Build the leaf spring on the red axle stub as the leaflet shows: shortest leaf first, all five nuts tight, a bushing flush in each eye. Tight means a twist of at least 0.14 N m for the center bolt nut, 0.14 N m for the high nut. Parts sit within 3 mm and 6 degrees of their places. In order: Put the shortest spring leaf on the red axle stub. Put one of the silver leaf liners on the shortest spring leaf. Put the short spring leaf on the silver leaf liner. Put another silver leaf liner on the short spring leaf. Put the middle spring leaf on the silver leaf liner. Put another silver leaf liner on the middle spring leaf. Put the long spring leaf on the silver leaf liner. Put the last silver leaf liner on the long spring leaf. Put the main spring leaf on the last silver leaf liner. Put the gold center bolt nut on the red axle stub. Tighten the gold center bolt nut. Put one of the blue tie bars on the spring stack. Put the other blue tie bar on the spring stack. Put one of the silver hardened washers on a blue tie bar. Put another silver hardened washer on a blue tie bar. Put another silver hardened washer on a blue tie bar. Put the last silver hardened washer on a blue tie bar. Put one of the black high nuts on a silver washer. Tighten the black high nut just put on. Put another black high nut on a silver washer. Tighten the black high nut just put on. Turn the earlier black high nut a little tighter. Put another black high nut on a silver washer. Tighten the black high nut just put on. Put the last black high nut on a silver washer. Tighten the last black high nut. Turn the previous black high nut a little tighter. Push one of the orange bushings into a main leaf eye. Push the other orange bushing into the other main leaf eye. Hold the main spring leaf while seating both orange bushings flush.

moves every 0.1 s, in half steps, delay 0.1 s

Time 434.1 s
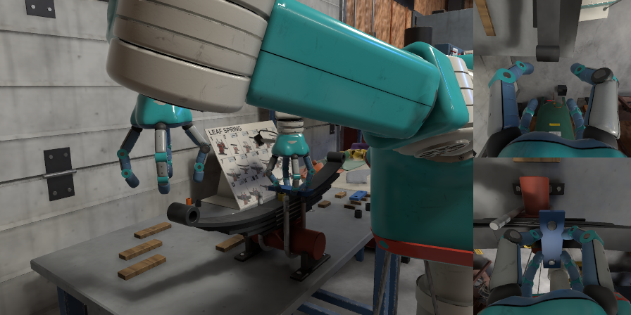C510 R529554455500600500599500511042t500472622i527500623m500527623r472500623e562500519 L472529380500600500599500512077t500545623i545500623m500455623r455500623e491489312

R502504499i470498484m499470484r530498484
R502504499i470498484m499470484r530498484
R502504499i470498484m499470484r530498484
R502504499i470498484m499470484r530498484
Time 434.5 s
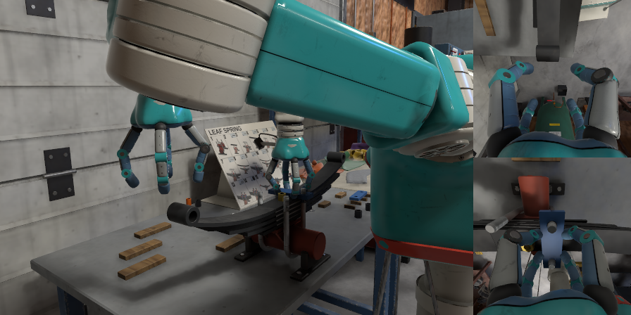C510 R529556455500600500599500511041t500472622i527500623m500527623r472500623e562501519 L472529380500600500599500512077t500545623i545500623m500455623r455500623e491489312

R502502499i470498484m499470484r530498484
Ri470498484m499470484r530498484
R502496499i470498484m499470484r530498484
Ri470498484m499470484r530498484
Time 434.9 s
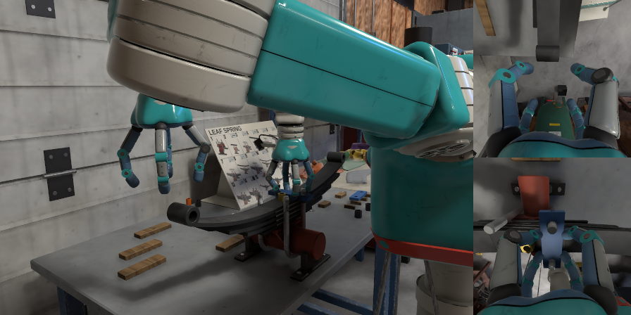C510 R529556455500600501599500511041t500472622i527500622m500527623r472500623e562501519 L472529380500600500599500512077t500545623i545500623m500455623r455500623e491489312

Ri470498484m499470484r530498484
Ri470498484m499470484r530498484
Ri470497484m499470484r530497484
Ri470497484m499470484r530497484
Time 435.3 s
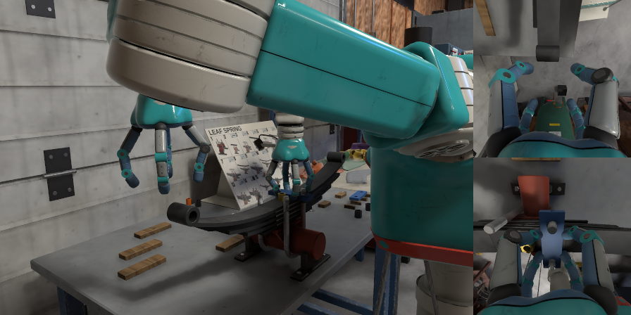C510 R529556455500600500599500511041t500472622i527500622m500527623r472500623e562501519 L472529380500600500599500512077t500545623i545500623m500455623r455500623e491489312

R500498500t500518492i474498487m499474487r526498487
Rt500508497i488499496m500488496r512499496
Rt500499500i501500500m500501500r499500500
Rt500498500i502500500m500502500r498500500
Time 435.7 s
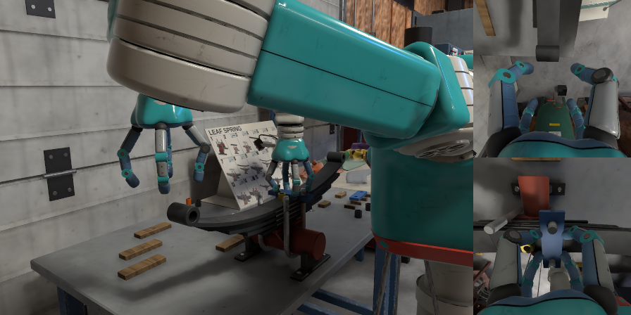C510 R529556455500600500599500511043t500471622i528500623m500528623r471500623e562501519 L472529380500600500599500512077t500545623i545500623m500455623r455500623e491489312

R503498500t500497500i503500500m500503500r498500500
Ri503500500r498500500
Rt500498500m500502500
Rm500502500r499500500
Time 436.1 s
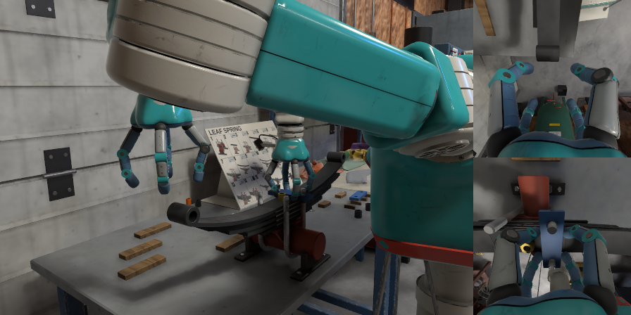C510 R529556455500600500599500511049t500468623i531500622m500530623r468500623e562501519 L472529380500600500599500512077t500545623i545500623m500455623r455500623e491489312

R502496499i502500500r499500500
R502478499
R502452503501502502500
R515430526501514502500t500501500m500501500
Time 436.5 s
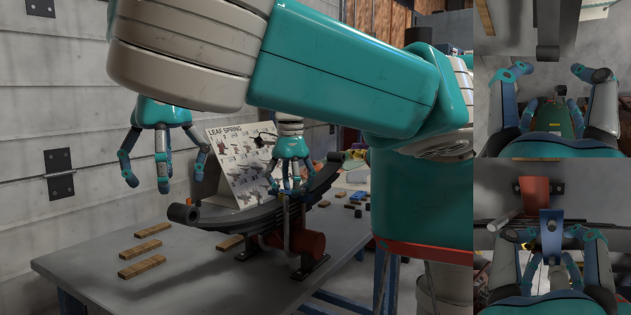C510 R529554455500600500599500510051t500467623i532500622m500532623r467500623e562501519 L472529380500600500599500512077t500545623i545500623m500455623r455500623e491489312

R534422557500528500500t500500501
R549434583500534500500t500499500m500501500r499500500
R559454599500536500500t500499500i501500500
R561468602499538498500i501500501
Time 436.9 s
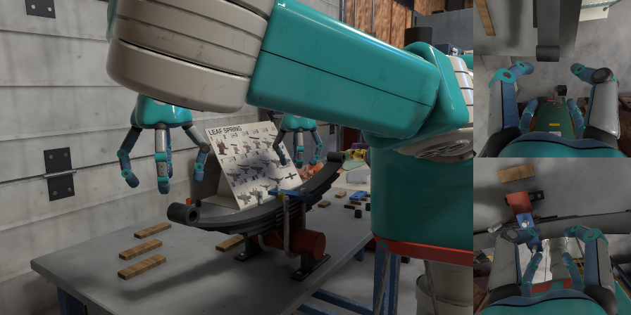C510 R537539469499600501599501489052t500467623i533500622m500533623r467500623e571492529 L472529380500600500599500512077t500545623i545500623m500455623r455500623e491489312

R564472605500538497500m500501500
R565472604502536499500
R567472603500536500500
R570478600500536500500
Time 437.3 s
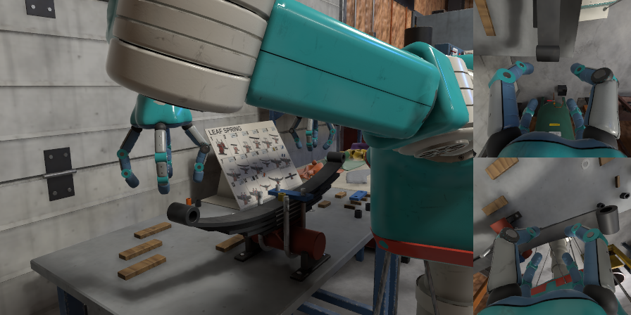C510 R551534492500600500592500461053t500467623i534500623m500533623r467500623e596489545 L472529380501600500599500512077t500545623i545500623m500455623r455500623e491489312

R574482599502536499500
R575496596502536499500
R575512596502538499500
R574532592500538500500
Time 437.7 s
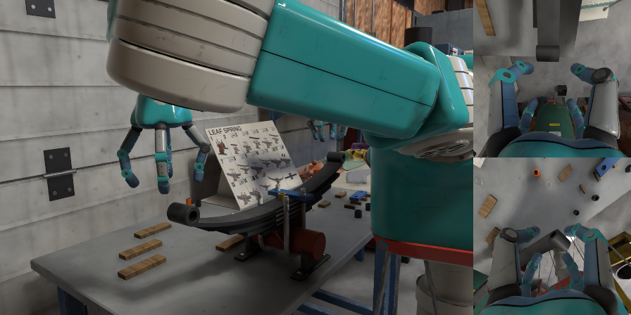C510 R569533517500600500575500434054t500467623i534500623m500534623r467500623e633486550 L472529380500600500599500512077t500545623i545500623m500455623r455500623e491489312

R571550584500536500500
R570564577502536499500
R569570573502536499500
R568574571500536500500
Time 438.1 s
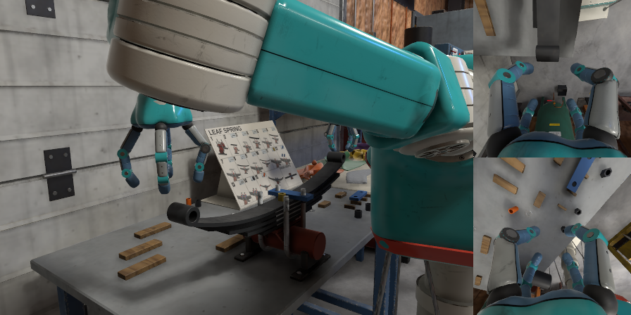C510 R582545533500600500557500418054t500467623i534500623m500534623r467500623e651485546 L472529380500600500599500512077t500545623i545500623m500455623r455500623e491489312

R566574573500536500500
R566572573502536499500
R567572570502536499500
R557570557501530502500
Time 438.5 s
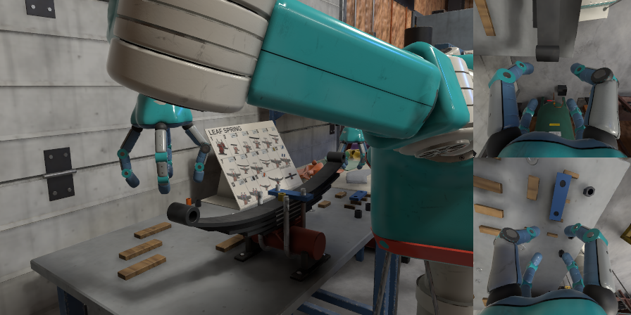C510 R597562549500600500532499405054t500467623i534500623m500534623r467500623e663482540 L472529380500600500599500512077t500545623i545500623m500455623r455500623e491489312

R541566544501522502500
R525552526500514500500
R510534510
R503516500
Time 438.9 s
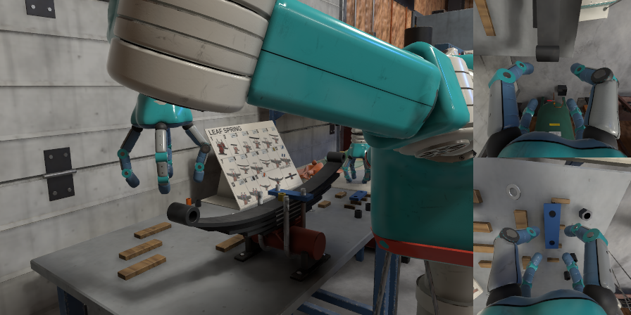C510 R605577558500600499517499402054t500467623i534500623m500534623r467500623e664484540 L472529380500600500599500512077t500545623i545500623m500455623r455500623e491489312

hold
hold
R500496500
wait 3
R502514499t500497500i503500499m500503500r497500500
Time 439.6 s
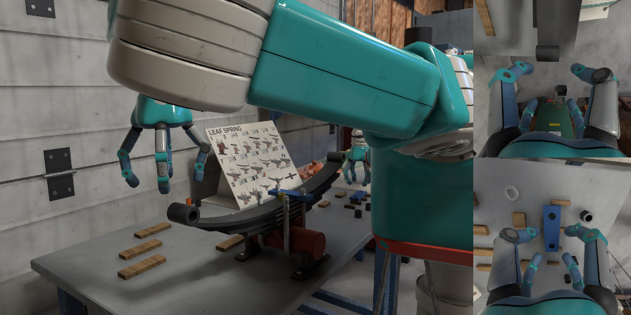C510 R605577558500600500517500402054t500467623i534500623m500534623r467500623e663484541 L472529380500600500599500512077t500545623i545500623m500455623r455500623e491489312

R502534499
R502542499i503500500
R500542500
R502536499
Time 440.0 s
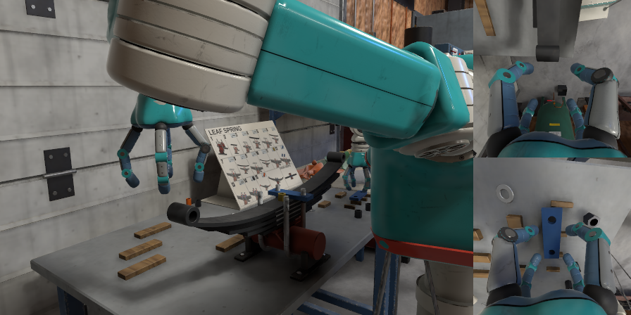C510 R605584558500600499518500402059t500464623i536500623m500536623r464500623e662488543 L472529380500600500599500512077t500545623i545500623m500455623r455500623e491489312

R500526497
R502512499
hold
hold
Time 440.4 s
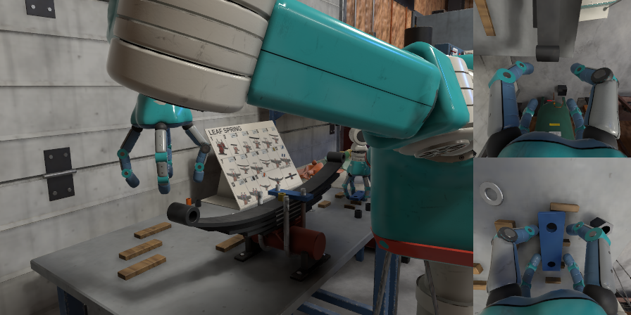C510 R605590558500600500517500402059t500464623i537500623m500536623r464500623e660491544 L472529380500600500599500512077t500545623i545500623m500455623r455500623e491489312

hold
R500500500
R500506500
R502508499e492498503
R502508499e492500503
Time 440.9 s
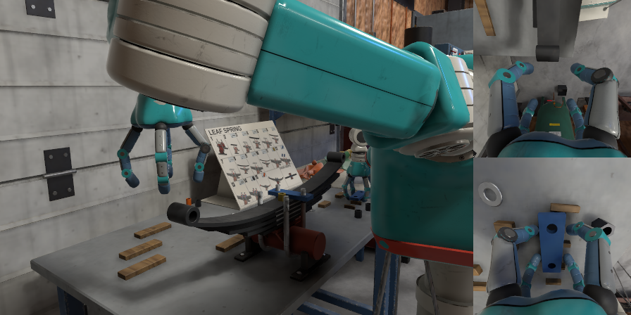C510 R605591558500600500517500402059t500464623i537500623m500536623r464500623e660492545 L472529380500600500599500512077t500545623i545500623m500455623r455500623e491489312

R500498500e504502499
hold
hold
hold
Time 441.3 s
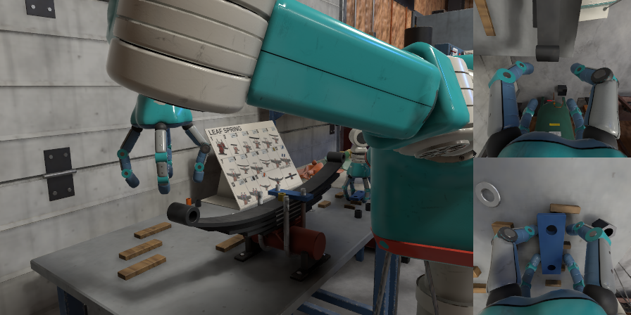C510 R605592558500600500517500402059t500464623i537500623m500536623r464500623e659492545 L472529380500600500599500512077t500545623i545500623m500455623r455500623e491489312

hold
hold
R500488500
R500480500
hold
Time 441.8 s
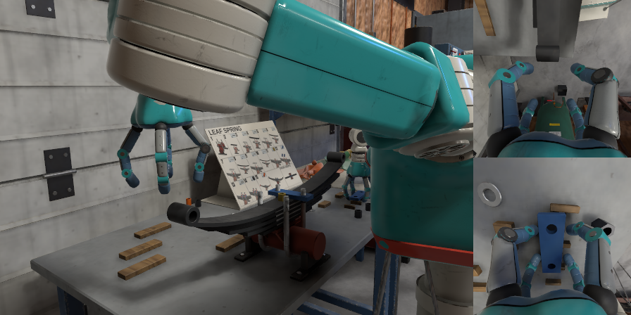C510 R605591558500600500517500402059t500464623i537500623m500536623r464500623e659492545 L472529380500600500599500512077t500545623i545500623m500455623r455500623e491489312

L502498499
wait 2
Rt500504500i496500500m500496500r504500500
R502496499t500505500i495500500
Ri495500500m500496500r504500500
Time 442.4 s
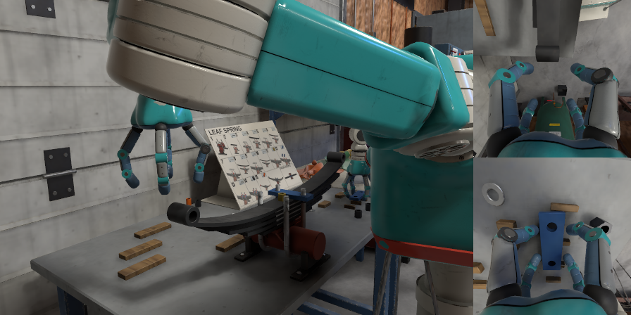C510 R605590558500600500517500402058t500464623i536500623m500536623r464500623e660491544 L472530380500600500599500512077t500545623i545500623m500455623r455500623e491489312

Rt500505500i495500500m500496500r504500500
Rt500505500i495500500m500496500r504500500
Rt500499500i495500500m500496500r504500500
Ri500500499m500496500r499500500
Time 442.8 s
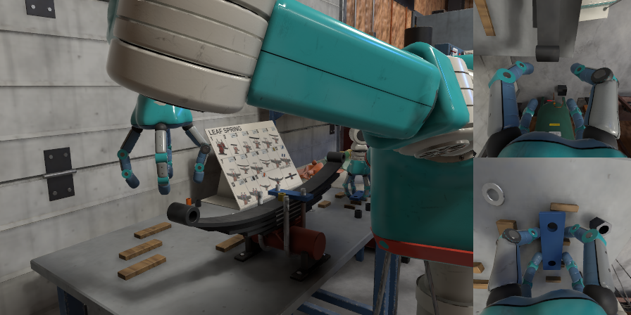C510 R605590558500600500517500402048t500470623i531500624m500531623r469500623e660491544 L472530380500600500599500512077t500545623i545500623m500455623r455500623e491489312

Rt500506498i492500497m500494498r507500498
Rt500516495i480500492m500482493r520500493
Rt500523491i470500486m500471486r531500486
Rt500523489i469500484m500470484r531500484
Rt500522490m500471485
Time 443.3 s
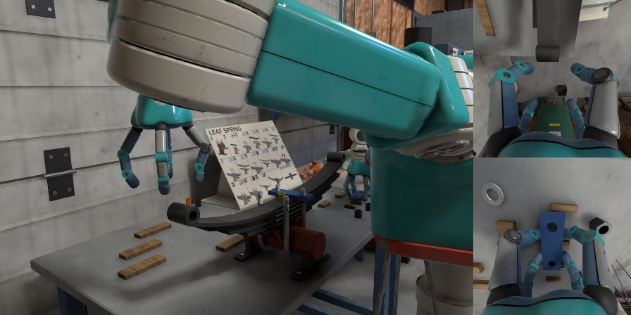C510 R605590558500600500517500402041t500472622i527500622m500527622r472500622e660491544 L472530380500600500599500512077t500545623i545500623m500455623r455500623e491489312

Ri470500485r530500485
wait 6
R500494500
hold
hold
hold
